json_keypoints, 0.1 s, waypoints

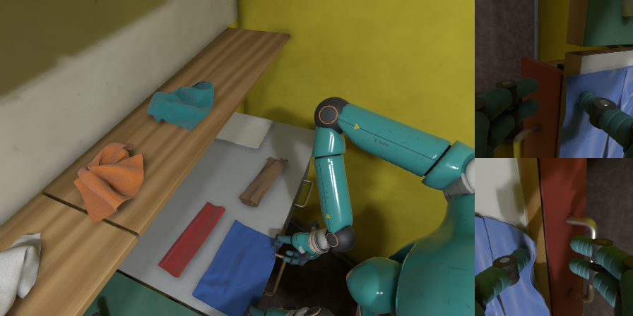R 374 -115 816, 60 6 -80, -80 -6 -60, 37, tips 0 -31 146, 12 24 147, -12 22 147. L 354 98 816, 61 6 -79, 78 8 61, 37, tips 0 32 145, 12 -23 147, -12 -22 147. Base. Camera 236 279 1659, 40 -58 -71, -86 -50 -7
{"right": {"points": [302.3, -122.0, 912.5, 396.7, -112.7, 833.6, 351.1, -116.5, 799.3], "thumb": [0.0, -31.4, 146.0], "index": [11.5, 23.6, 146.7], "middle": [-11.5, 22.3, 146.9]}, "left": {"points": [280.4, 90.9, 910.8, 376.4, 99.9, 833.9, 331.4, 95.5, 798.5], "thumb": [0.0, 32.1, 145.4], "index": [11.5, -22.9, 146.9], "middle": [-11.5, -22.1, 147.0]}, "base": [0.0, 0.0, 0.000]}

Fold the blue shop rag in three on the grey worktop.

{"right": {"points": [308.7, -120.6, 917.4, 398.3, -112.2, 834.5, 359.4, -115.7, 806.1], "thumb": [0.0, -30.7, 146.3], "index": [11.5, 15.6, 146.7], "middle": [-11.5, 12.7, 146.9]}, "left": {"points": [287.3, 91.3, 915.2, 379.0, 99.6, 834.5, 340.6, 96.0, 805.1], "thumb": [0.0, 32.2, 145.7], "index": [11.5, -13.3, 146.9], "middle": [-11.5, -12.5, 147.1]}, "base": [0.1, 0.1, 0.000]}
